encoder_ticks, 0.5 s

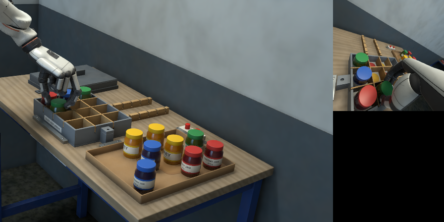R joints -30 -9 140 -68 52 89, 467 100 87, 3 -2 -100, 83 -55 4, 43, tips 21 32 177, 34 96 178, 9 97 178, -14 61 80, -31 59 72. Torso joints 453. Base. Camera 9 -1335 690, 49 79 -38, 87 -48 12
1703,1943,3636,1276,2639,3056,43,21,32,177,34,96,178,9,97,178,-14,61,80,-31,59,72,453,0,0,2048

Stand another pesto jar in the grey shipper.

1703,1945,3637,1275,2638,3060,48,22,29,177,35,98,178,9,100,178,-14,62,79,-30,59,73,453,0,0,2048
